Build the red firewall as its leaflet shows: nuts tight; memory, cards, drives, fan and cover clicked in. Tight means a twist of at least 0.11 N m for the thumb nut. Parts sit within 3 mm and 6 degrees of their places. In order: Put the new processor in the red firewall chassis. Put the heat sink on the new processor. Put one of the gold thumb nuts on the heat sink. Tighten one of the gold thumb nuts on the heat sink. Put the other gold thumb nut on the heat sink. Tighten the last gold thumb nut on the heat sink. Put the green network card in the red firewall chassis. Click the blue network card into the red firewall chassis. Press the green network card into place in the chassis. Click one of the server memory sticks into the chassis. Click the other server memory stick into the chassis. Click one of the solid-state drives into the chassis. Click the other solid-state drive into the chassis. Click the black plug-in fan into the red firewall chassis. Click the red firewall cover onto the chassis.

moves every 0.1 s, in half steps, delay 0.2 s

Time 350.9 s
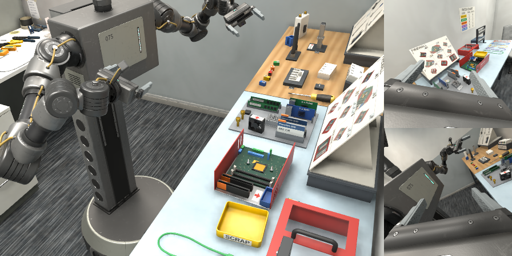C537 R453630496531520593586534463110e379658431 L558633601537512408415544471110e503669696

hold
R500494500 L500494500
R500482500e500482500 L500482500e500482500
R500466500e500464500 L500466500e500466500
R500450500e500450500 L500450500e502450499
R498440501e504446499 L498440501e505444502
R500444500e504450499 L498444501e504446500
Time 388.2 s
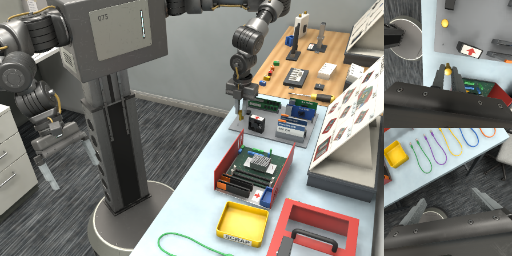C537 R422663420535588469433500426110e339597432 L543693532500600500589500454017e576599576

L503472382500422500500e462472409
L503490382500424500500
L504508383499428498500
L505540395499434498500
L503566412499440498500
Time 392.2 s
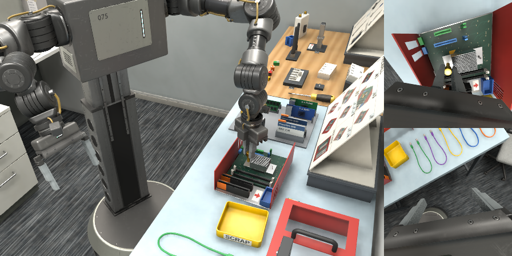C537 R422663420535588469433500426110e339596432 L544704485500600500547500412017e555599535

L498504501500636500500e499500498
L498504501500638500500e504506502
L498504501500636500500
L500504503500636500500e500502500
L500504503500638500500e501506502
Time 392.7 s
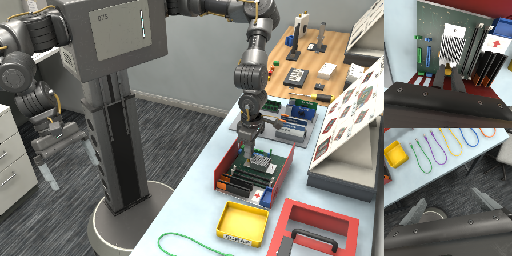C537 R422663420535588469433500426110e339597432 L544704485500600500441500420017e555598534

L500504503500638500500e501504502
L500504503500636500500e500502500
L500502503500636500500e501506502
L500502503500638500500
L500502503500638500500e500500500
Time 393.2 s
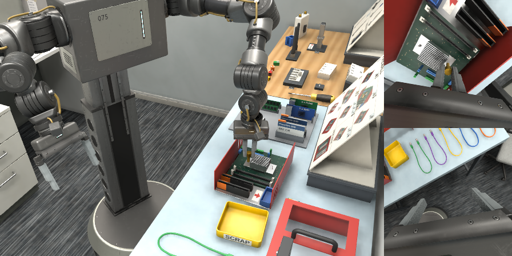C537 R422662420535588469433500426110e339597432 L544704485500600500402500518017e555598534

L500502503500638500500e500500500
L500502503500636500500e500500500
L500502503500634500500
L500502503500626500500
L500502503500584500500
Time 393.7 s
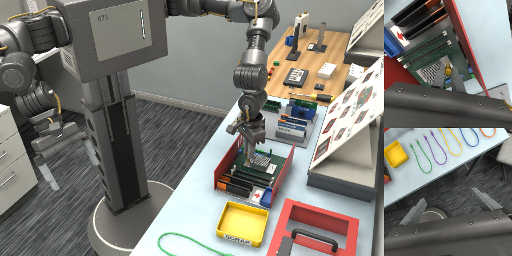C537 R422663420535588469433500426110e339597432 L544704485500600500475500597017e555598534

L501502502500538500500
hold
hold
hold
L501502502500500500510
L501502502500500500508
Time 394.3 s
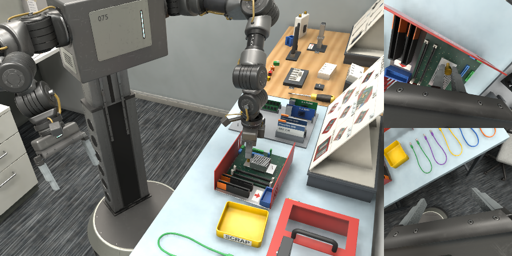C537 R422663420535588469433500426110e339597432 L544704485500600500524500597017e553595533

hold
hold
L500500500
hold
L500500500500472500500
L500500500500424500500
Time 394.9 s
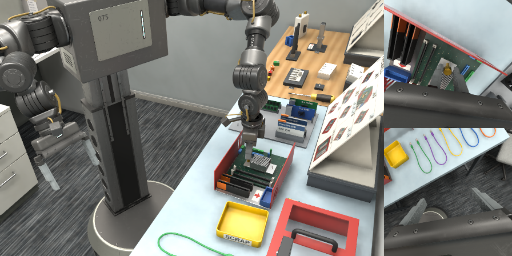C537 R422663420535588469433500426110e339597432 L544705486500600500524500597025e553595533

L500500500500384500500
L500500500500368500500
L501500502500364500500
L500500500500362500500
L500500500500364500500
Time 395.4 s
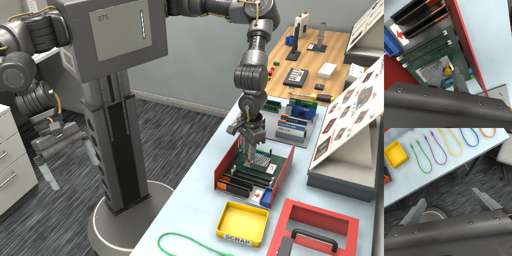C537 R422663420535588469433500426110e339597432 L544705486500600500452500588025e555599535

L500500500500364500500
L498500501500366500500
L500500500500364500500e504522509
L500500500500362500500
L500500500500364500500
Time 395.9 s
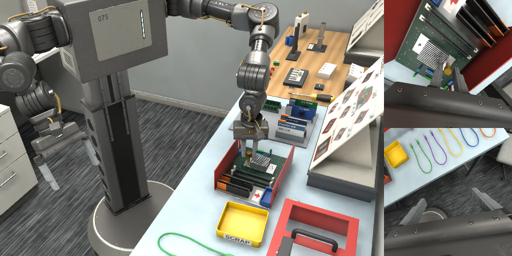C537 R422663420535588469433500426110e339597432 L544705486500600500400500495025e558607538

L498500501500364500500e501520502
L500500500500364500500e500510500
L501500502500364500500e499498496
L500500500500366500500
L500500500500364500500e499496498
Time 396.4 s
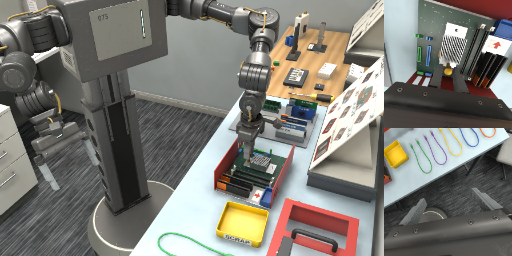C537 R422663420535588469433500426110e339597432 L544705486500600500462500407025e558612540

L498502501500364500500
L500500500500364500500e499496498
L498500501501364502500e499498498
L501498502500364500500e499494496
L500500500500364500500e501502504
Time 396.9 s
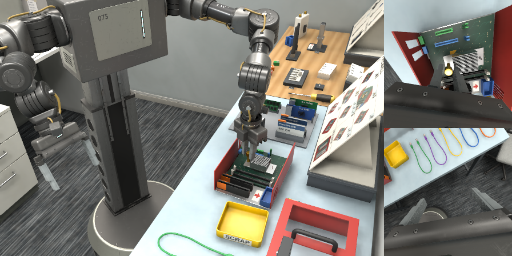C537 R422663420535588469433500426110e339597432 L544705486500600500567500426025e558613540

L500500500500362500500e500502500
L500500500500364500500e499500498
L500500500500364500500e499500498
L500500500500366500500
L500500500498390501494
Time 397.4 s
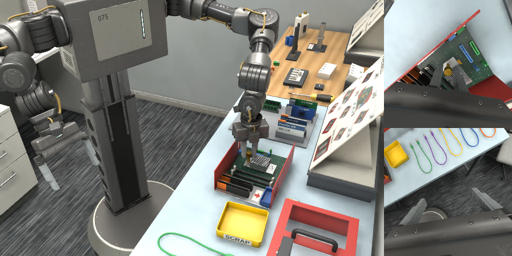C537 R422663420535588469433500426110e339597432 L544705486500600500596500528025e558612539

L501500502500438500500
L501498502500478500494
hold
hold
L498500501500502500494
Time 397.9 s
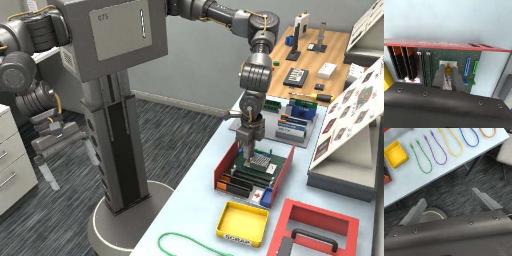C537 R422663420535588469433500426110e339596432 L544705485500600500562500579017e558615540

L498500501500528500500
L500500500500574500500e499480496
L500500500500616500500
L498500501500632500500
L498500501500638500500
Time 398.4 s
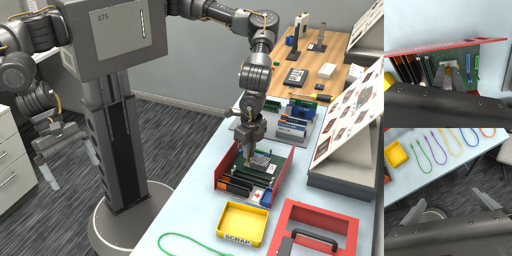C537 R422663420535588469433500426110e339597432 L544705485500600500582500557017e558613540

L498500501500636500500e495468494
L498500501500638500500
L498500501500636500500
L498500501500636500500e491466487
L498498501500636500500
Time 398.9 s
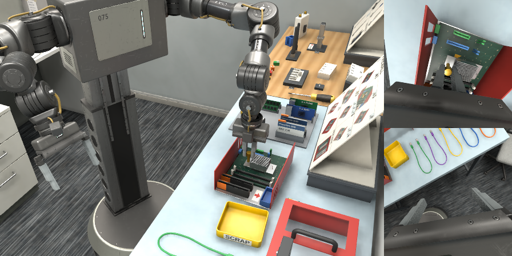C537 R422663420535588469433500426110e339596432 L544705485500600500587500450017e557607538

L498498501500638500500
L498498501500636500500
L498498501500636500500e491484491
L498498501500636500500e499498498
L498498501500636500500e504502502
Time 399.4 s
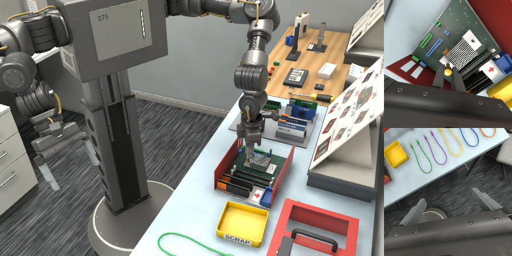C537 R422663420535588469433500426110e339597432 L544705485500600500493500400017e555599535

L498498501500638500500e500502500
L500498503500636500500e500498500
L500498503500636500500e500498500
L500498503500636500500e500496500
L500498503500636500500e500498500
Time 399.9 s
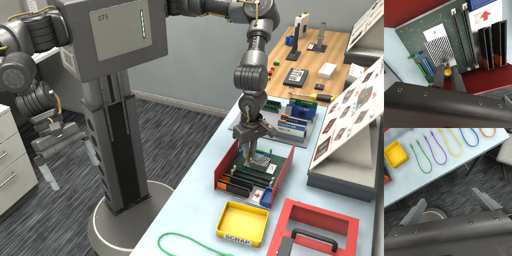C537 R422663420535588469433500426110e339597432 L544705485500600500407500463017e555599534

L500498503500638500500e501502502
L500498503500638500500e501502502
L500498503500638500500e501500502
L500498503500636500500e501500502
L500498503500634500500e500496500
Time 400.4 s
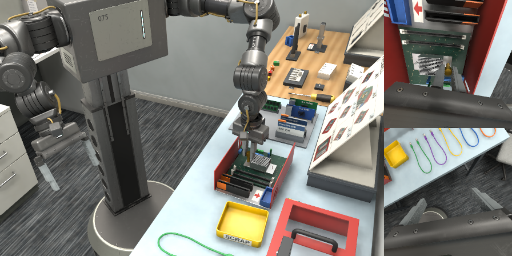C537 R422663420535588469433500426110e339597432 L544705485500600500427500568017e555599534

L500498503500636500500
L500498503500610500500
L500498503500562500500
hold
hold
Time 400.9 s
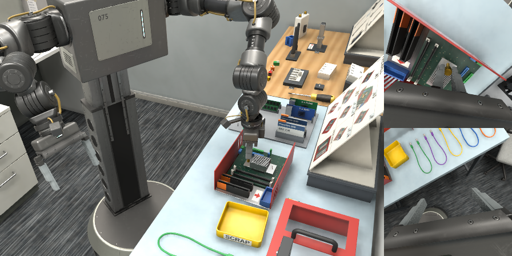C537 R422663420535588469433500426110e339596432 L544705485500600500520500598017e554597533

hold
L501498502500498500510
L501498502500498500508
hold
hold
L500498500500472500500
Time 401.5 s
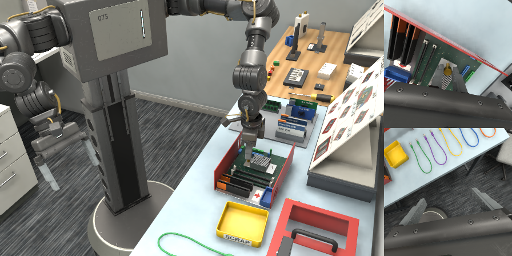C537 R422663420535588469433500426110e339597432 L544705486500600500524500597025e554596533

L500500500500424500500
L500500500500384500500
L500500500500368500500
L500500500500366500500
L500500500500364500500
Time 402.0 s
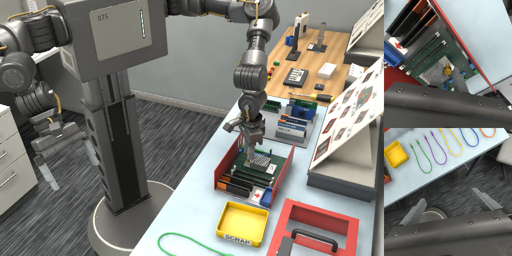C537 R422663420535588469433500426110e339597432 L544705486500600500472500596025e555599535

L500500500500362500500
L498500501500364500500
L500500500500366500500
L500500500500364500500
L500500500500364500500
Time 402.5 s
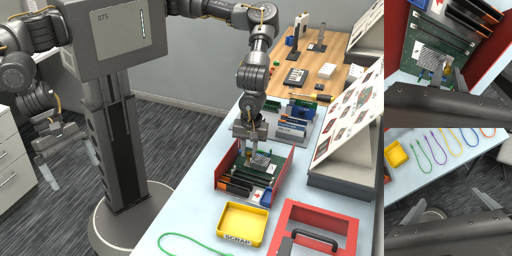C537 R422663420535588469433500426110e339597432 L544704486500600500401500516025e557607538

L500500503500364500500e502516503
L500500500500364500500e501504502
L500500500500364500500e499496496
L500500500500364500500e500502500
L500500500500366500500e500500500
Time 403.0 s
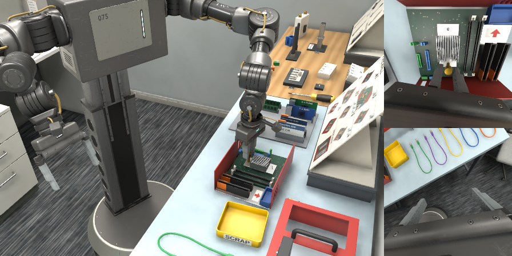C537 R422663420535588469433500426110e339596432 L544705486500600500443500418025e558612539

L501500502500364500500e501502502
L500500500500364500500e499496498
L500500500500364500500
L498500501500364500500e500502500
L500502503501364502500e500502500
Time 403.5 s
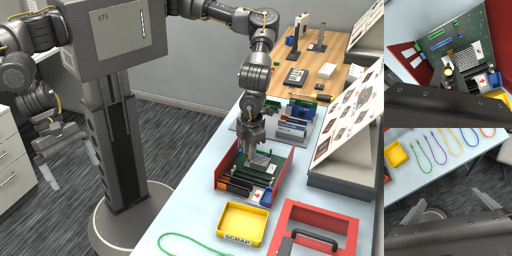C537 R422662420535588469433500426110e339597432 L544704486500600500549500413025e558612540

L500498500500366500500e500494500
L500498500500364500500e499494498
L500500500500364500500e500500500
L500500500500364500500
L500502500500362500500
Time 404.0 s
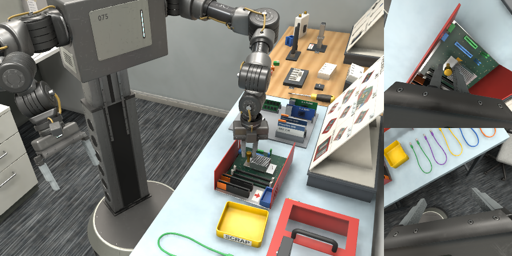C537 R422663420535588469433500426110e339597432 L544705486500600500600500506025e558612539

L500500500500390500494e500516503
L501500502500438500500
L500498500500480500494
L500498500500498500494
hold
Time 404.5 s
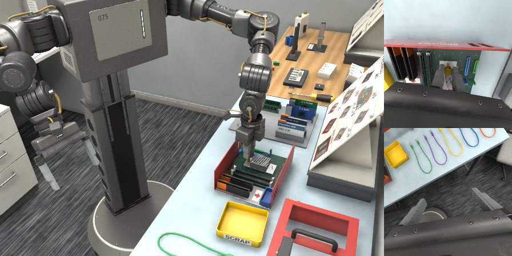C537 R422663420535588469433500426110e339596432 L544705485500600500562500578018e558615540

hold
L500498500500526500494
L500498500500574500500
L500498500500616500500
L500498500500632500500
L500498500500636500500e498468494
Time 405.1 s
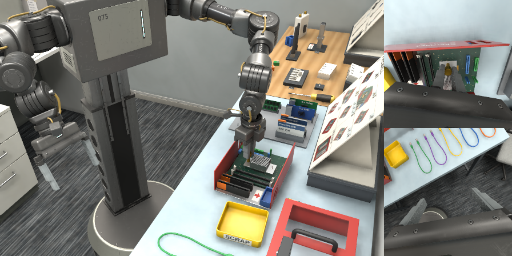C537 R422663420535588469433500426110e339597432 L544705486500600500576500565017e558614540

L498498501500636500500
L498498501500636500500
L498498501500636500500e495468486
L498498501500638500500
L498498501500636500500
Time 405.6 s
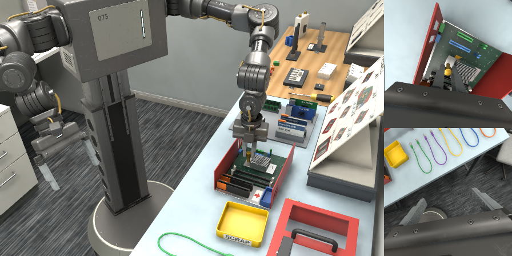C537 R422663420535588469433500426110e339597432 L544705486500600500592500461017e558608538

L498498501500636500500
L498498501500636500500e487464485
L498498501500638500500e493476490
L498498501500636500500
L498498501500636500500e499496498
